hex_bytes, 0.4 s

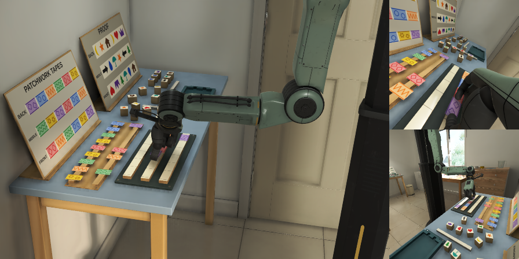R -100 736 1354, -22 97 4, 13 -1 99, 21, tips 22 28 129, 23 83 131, 8 53 84, -13 49 74. Base. Camera 1565, 1 43 90, 100 -3 0

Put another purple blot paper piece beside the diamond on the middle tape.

7C781B80F7F38058A6D67800800800800800800800800800800800800800800800
